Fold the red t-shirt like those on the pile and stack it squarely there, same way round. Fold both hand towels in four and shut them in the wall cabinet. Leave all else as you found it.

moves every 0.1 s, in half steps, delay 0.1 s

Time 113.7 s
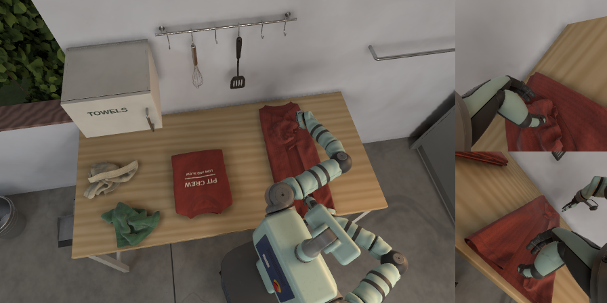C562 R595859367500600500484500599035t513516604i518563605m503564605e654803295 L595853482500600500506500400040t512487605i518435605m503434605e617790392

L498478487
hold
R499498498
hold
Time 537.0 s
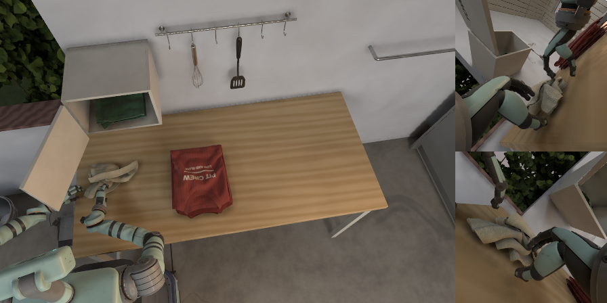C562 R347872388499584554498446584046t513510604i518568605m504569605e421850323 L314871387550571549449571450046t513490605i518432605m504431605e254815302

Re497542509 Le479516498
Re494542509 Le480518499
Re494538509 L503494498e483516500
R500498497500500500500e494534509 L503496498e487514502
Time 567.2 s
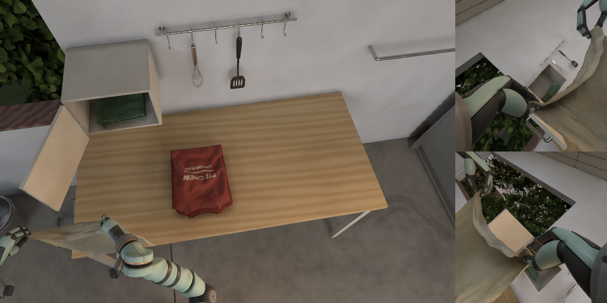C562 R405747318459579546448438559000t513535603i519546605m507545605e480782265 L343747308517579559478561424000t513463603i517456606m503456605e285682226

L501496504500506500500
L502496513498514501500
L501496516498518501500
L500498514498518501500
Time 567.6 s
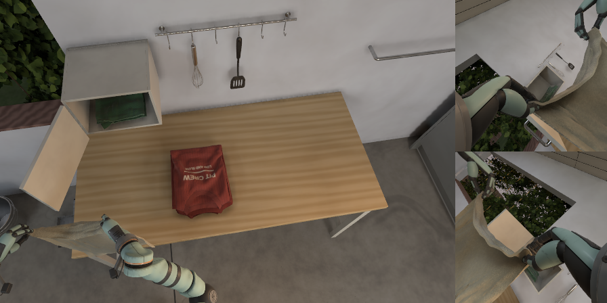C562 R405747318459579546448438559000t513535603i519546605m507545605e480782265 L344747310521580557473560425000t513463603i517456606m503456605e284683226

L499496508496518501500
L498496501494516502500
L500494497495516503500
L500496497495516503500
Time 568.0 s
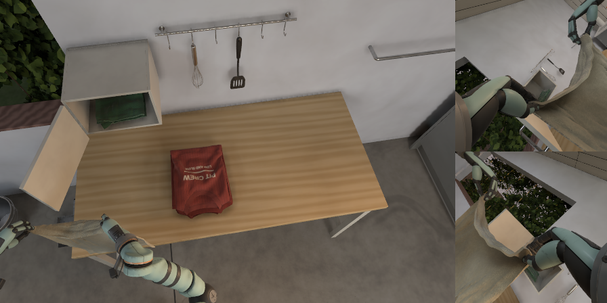C562 R405747318459579546448438559000t513535603i519546605m507545605e480782265 L344747312527582550461557427000t513463603i517455606m503456605e280687226

L500496497494516502500
L500496497496516501500e487516499
L500498500497516502500
L500498500497516502500
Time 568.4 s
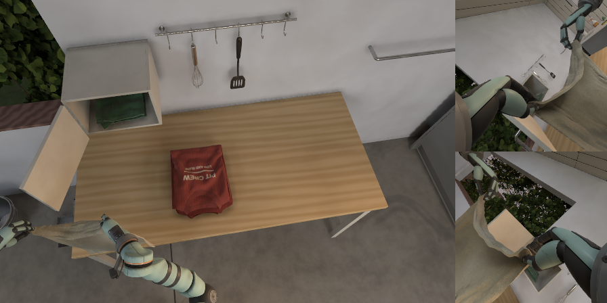C562 R405747318459579546448438559000t513535603i519546605m507545605e480782265 L344747312531584543452554431000t513463603i517455606m503456605e277691225

L500496497497518502500
L500496497497518502500
L500496497497516502500
L500496497497516502500e481544508
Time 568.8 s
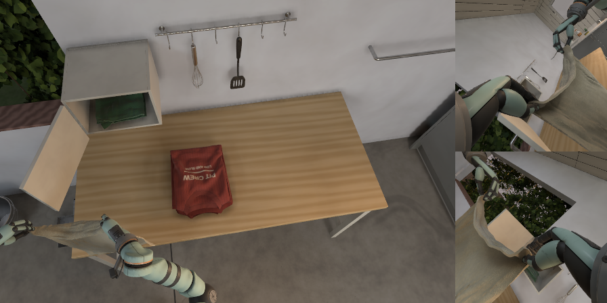C562 R405747318459579546448438559000t513535603i519546605m507545605e480782265 L344747312534586537443551435000t513463603i517455606m503456605e274697226

L502496499498516504500
L500496500498516504500
L502496499497518502500e488544514
L500498497498516501500
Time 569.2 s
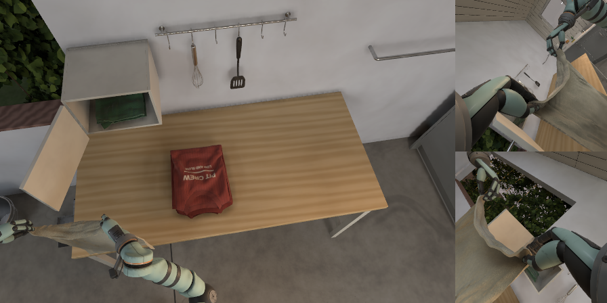C562 R405747318459579546448438559000t513535603i519546605m507545605e480782265 L344747312536588531434548442000t512463603i517455606m503456605e271704227

L499498498
L500496497500502500500
hold
hold
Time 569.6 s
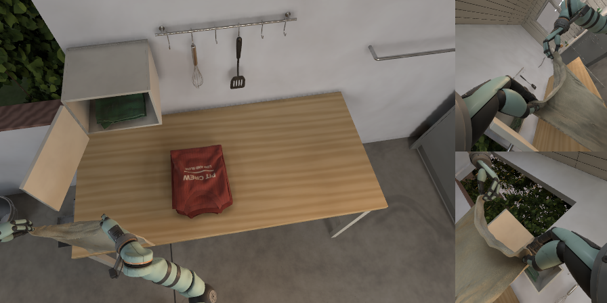C562 R405747318459579546448438559000t513535603i519546605m507545605e480782265 L343747312537588528431547445000t512463603i517455606m503456605e269709228

hold
hold
hold
hold
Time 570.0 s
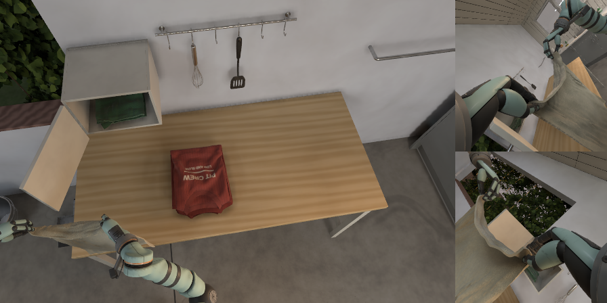C562 R405747318459579546448438559000t513535603i519546605m507545605e480782265 L343747312537588528431547445000t512463603i517455606m503456605e269709228

hold
hold
hold
hold
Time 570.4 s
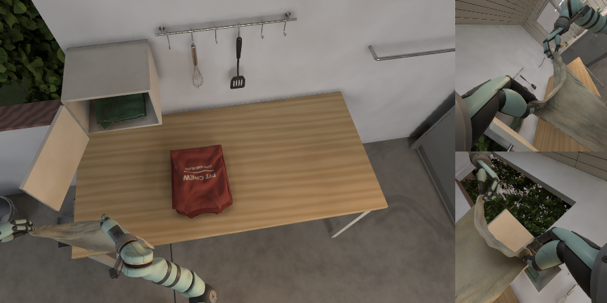C562 R405747318459579546448438559000t513535603i519546605m507545605e480782265 L343747312537588528431547445000t512463603i517455606m503456605e269709228

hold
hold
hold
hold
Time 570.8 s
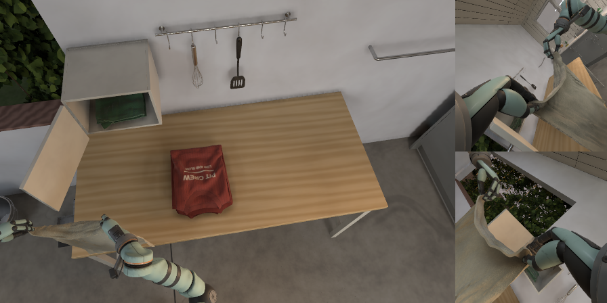C562 R405747318459579546448438559000t513535603i519546605m507545605e480782265 L343747312537588528431547445000t512463603i517455606m503456605e269709228

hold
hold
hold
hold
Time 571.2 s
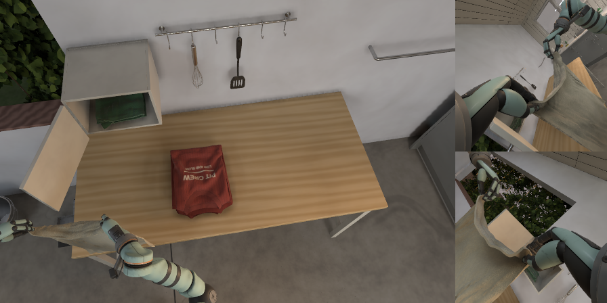C562 R405747318459579546448438559000t513535603i519546605m507545605e480782265 L343747312537588528431547445000t512463603i517455606m503456605e269709228

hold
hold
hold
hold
B500498500
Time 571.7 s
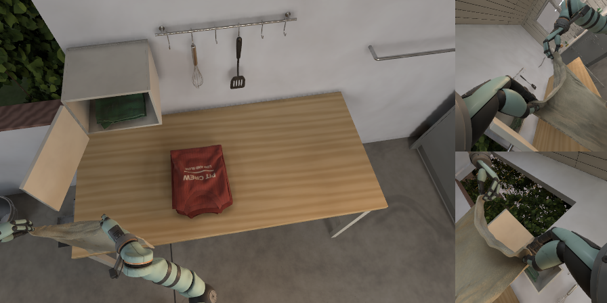C562 R405747318459579546448438559000t513535603i519546605m507545605e480782265 L343747312537588528431547445000t512463603i517455606m503456605e269709228

B500492500
B500482500
R510498500500500500500 B500471500
L520496501500502503500 B500461500
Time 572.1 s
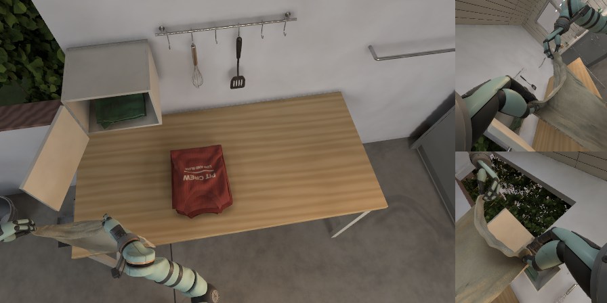C562 R408746318460579546447439559000t513535603i519546605m507545605e484782265 L346747312538588529431548445000t512463603i517455606m503456605e273709229

B500453500
B500446500
L505496497 B500441499
B500437499
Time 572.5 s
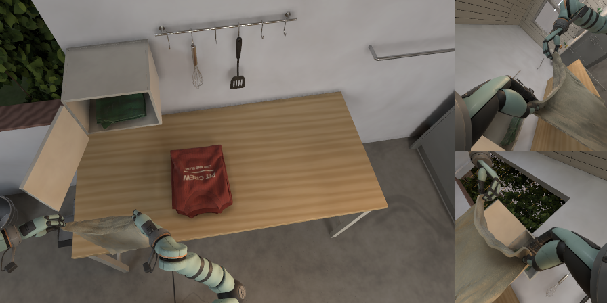C562 R432747323459579546448438559000t513535603i519546605m507545605e504782268 L371747316537589528430546446000t512463603i517455606m503456605e293709233

R497496495 B500434500
B500433500
B500434500
B500436499
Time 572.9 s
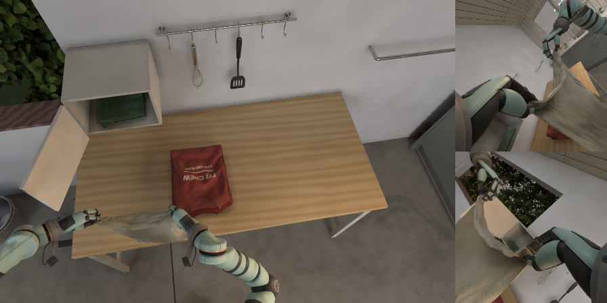C562 R464747327459579546448438559000t513535603i519546605m507545605e539782274 L403747321537589528430547446000t512463603i517455606m503456605e329709238

B500440499
B500446500
B500452500
B500460500
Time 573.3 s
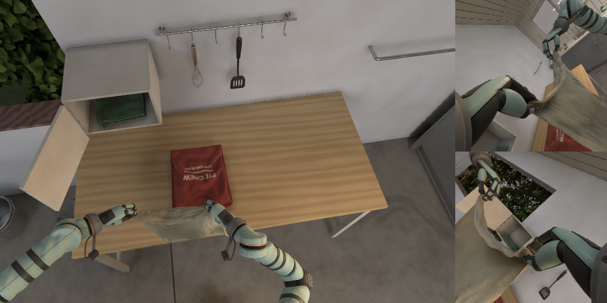C562 R488747331459579546448438559000t513535603i519546605m507545605e558782277 L426747325537589528430546446000t512463603i517455606m503456605e348709241

B500469500
B499480500
B499490500
hold
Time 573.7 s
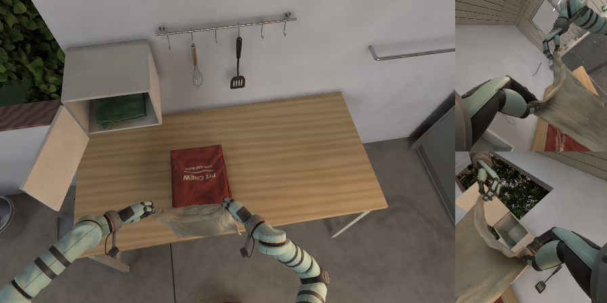C562 R500747333459579546448438559000t513535603i519546605m507545605e573781280 L438747327537589528430546446000t512463603i517455606m503456605e362710243

hold
hold
hold
hold
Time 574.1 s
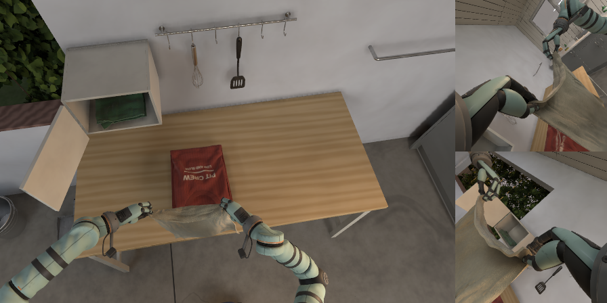C562 R497747332460579547448438559000t513535603i519546605m507545605e573782279 L435747326537588528430547446000t512463603i517455606m503456605e362709243

hold
hold
hold
hold
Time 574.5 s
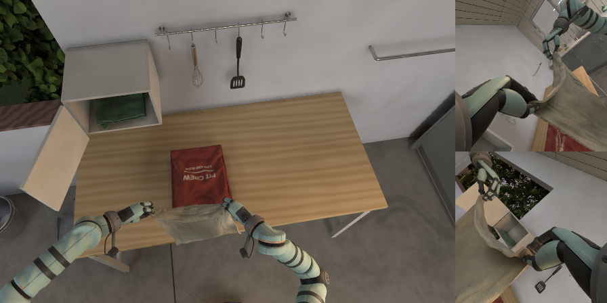C562 R499747332459579546448438559000t513535603i519546605m507545605e573782279 L437747326537589528430546446000t512463603i517455606m503456605e362709243

hold
R481488494499506498500 L484488509
R467480491497514500500 L472478519502498499500e494520502
R462476490497516500500 L464476522e492528503
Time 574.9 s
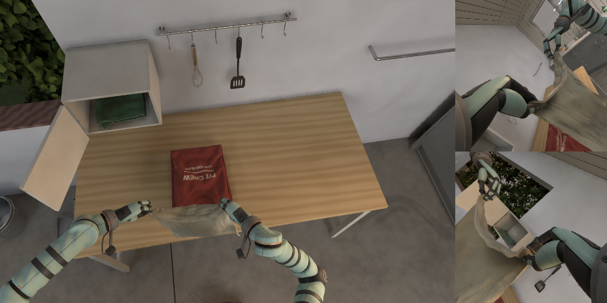C562 R496745332462579547450439561000t513535603i519546605m507545605e571781281 L434745328537588528430547446000t512463603i517455606m503456605e362710243

R459474490496516498500 L463478523502498499500e495522503
R460474489498516497500 L464478522e497522507
R462474487499516498500 L466476521502498499500e499522508
R462476487497516500500 L468476520e501520512
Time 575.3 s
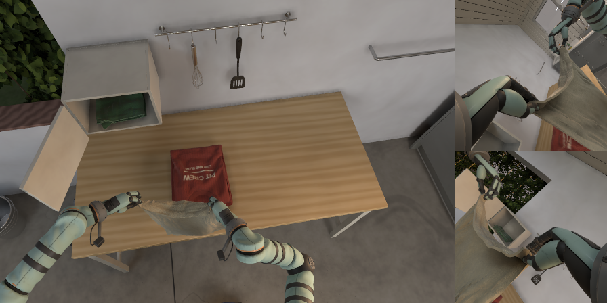C562 R487741330469581550457441569000t513535603i519546605m507545605e561775289 L426741334538588529431548445000t512463603i517455606m503456605e361715244

R463476489496516498500 L468476520502498499500e502520513
R463474489496516498500 L467476523e504520517
R463474489497516500500 L467476523502498499500e505518514
R462476490497516500500 L467476523502496499500e506516515
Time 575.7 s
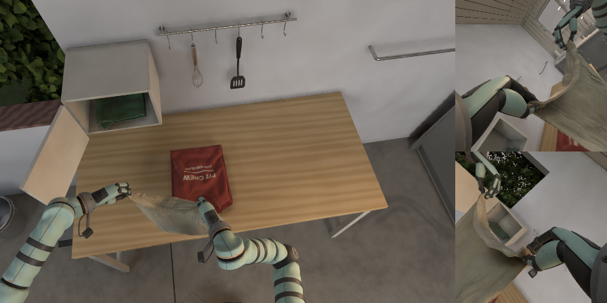C562 R478736329476583551466444575000t513535603i519546605m507545605e547769295 L418736339538587530432549445000t512463603i517455606m503456605e361719246

R462476490499516498500 L469476522e508518519
R463474489499516498500 L469474522e512518524
R465476488496516498500e439472503 L469476522503498500500e512516524
R466476490496516498500e450462505 L469476522e514512524
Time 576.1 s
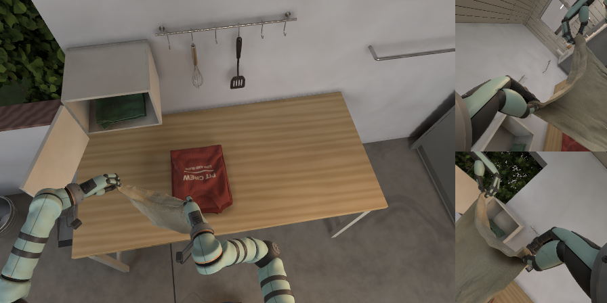C562 R468731327484584552476446581000t513535603i519546605m507545605e528762297 L409731345538587532434550444000t512463603i517455606m503456605e363723251

R467478491497514500500e459462504 L470478521502498499500e515512526
R481484494500508500500e477476502 L484484511500498500500e511508516
Re493492500
hold
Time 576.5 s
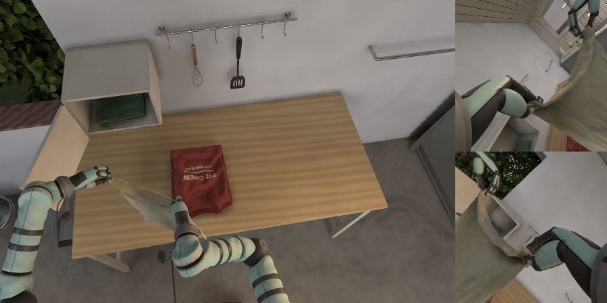C562 R463728326489585552481447583000t513535603i519546605m507545605e522757297 L405728349538587532434550443000t512463603i517455606m503456605e365725255

hold
hold
hold
R502496496
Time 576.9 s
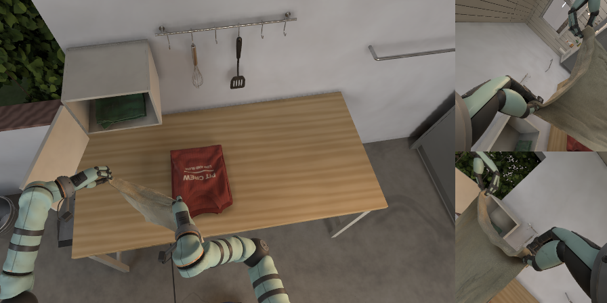C562 R464728326488585552481447582000t513535603i519546605m507545605e522758297 L405728349538587533434550443000t512463603i517455606m503456605e365725254

R504496495 L503496498
hold
hold
hold
